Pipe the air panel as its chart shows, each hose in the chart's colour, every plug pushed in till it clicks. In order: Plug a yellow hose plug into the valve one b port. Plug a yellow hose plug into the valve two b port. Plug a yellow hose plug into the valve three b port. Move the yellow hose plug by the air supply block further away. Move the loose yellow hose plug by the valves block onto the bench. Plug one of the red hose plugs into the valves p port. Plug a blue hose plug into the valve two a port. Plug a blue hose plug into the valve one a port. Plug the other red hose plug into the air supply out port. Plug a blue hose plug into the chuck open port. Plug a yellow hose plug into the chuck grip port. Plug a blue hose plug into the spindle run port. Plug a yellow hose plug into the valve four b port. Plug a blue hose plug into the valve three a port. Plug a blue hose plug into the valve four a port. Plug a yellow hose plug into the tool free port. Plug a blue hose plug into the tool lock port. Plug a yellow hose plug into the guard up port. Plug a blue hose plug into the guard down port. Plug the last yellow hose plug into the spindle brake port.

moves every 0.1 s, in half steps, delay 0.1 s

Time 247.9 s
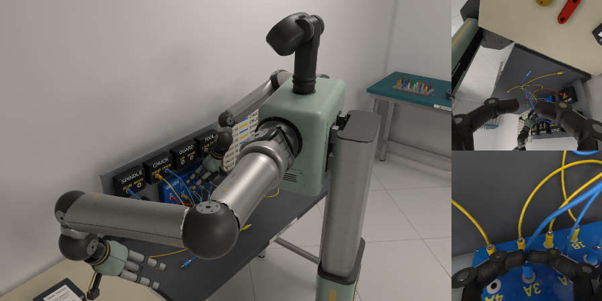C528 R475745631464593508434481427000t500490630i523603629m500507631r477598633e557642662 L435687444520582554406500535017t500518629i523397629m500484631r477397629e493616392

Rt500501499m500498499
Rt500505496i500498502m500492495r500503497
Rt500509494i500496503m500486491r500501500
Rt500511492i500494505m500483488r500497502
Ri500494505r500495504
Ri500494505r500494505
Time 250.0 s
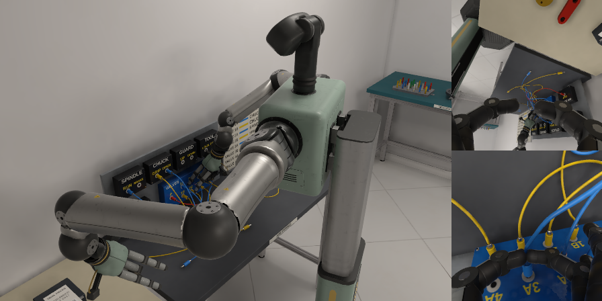C528 R474744631464593507435481427000t500491630i523578645m500506631r477578645e557642662 L435687444520582554406500535017t500518629i523397629m500484631r477397629e493616392

R486494518500500500500t500510493m500485490
R479494524t500507495i500503499m500489493r500503499
R477492527t500505497i500507497m500493496r500507497
R477492524i500510495r500510495
Ri500509494r500509495
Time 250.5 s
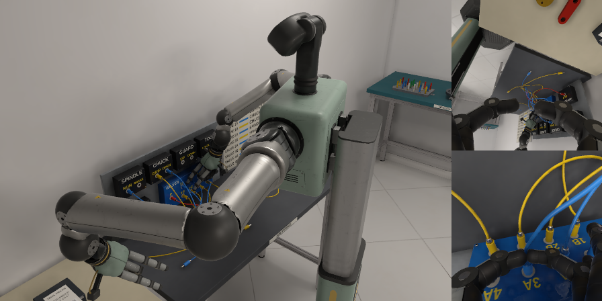C528 R473744633466594506435481426000t500491630i523582643m500507631r477582643e556641662 L435687444520582554406500535017t500518629i523397629m500484631r477397629e493617392

R488492513i500508495r500508495
R495494507
R502498502
R506500497i500502499r500502498
hold
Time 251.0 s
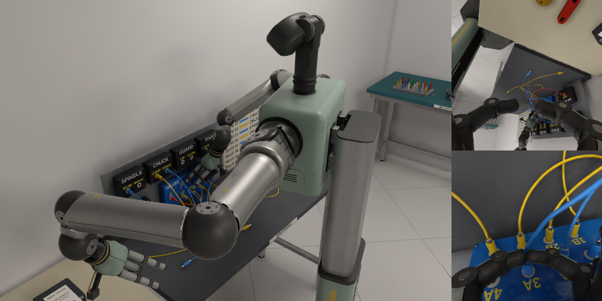C528 R473744632465593507435481427000t500491630i523593637m500507631r477592637e557641662 L434687444520582554406500535017t500518629i523397629m500484631r477397629e493617392

R504498498
Rm500492495
Rt500506496i500499500m500491495r500499501
Ri500498501m500490495r500498502
R502500500i500495503m500491495r500496503
